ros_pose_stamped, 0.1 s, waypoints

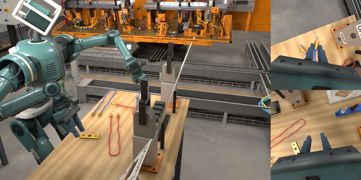R 439 -351 154, 45 0 -89, 0 -100 0, 32. L 545 285 87, 26 39 -88, 83 -56 0, 15. Base. Camera 922 -1084 739, -28 86 -43, 95 30 -2
right_pose: {position: {x: 0.4391, y: -0.3509, z: 0.1537}, orientation: {x: -0.973, y: 0.002, z: -0.232, w: 0.001}}
right_gripper: {position: 0.0320}
left_pose: {position: {x: 0.5446, y: 0.2852, z: 0.0869}, orientation: {x: -0.857, y: -0.455, z: -0.214, w: 0.114}}
left_gripper: {position: 0.0147}
base: {forward: 0.0000, left: 0.0000, turn_left: 0.000}

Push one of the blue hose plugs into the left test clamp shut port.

right_pose: {position: {x: 0.4388, y: -0.3504, z: 0.1538}, orientation: {x: -0.973, y: 0.002, z: -0.232, w: 0.001}}
left_pose: {position: {x: 0.5538, y: 0.2824, z: 0.0865}, orientation: {x: -0.923, y: -0.300, z: -0.231, w: 0.075}}
left_gripper: {position: 0.0000}
base: {forward: -0.0003, left: -0.0006, turn_left: 0.000}
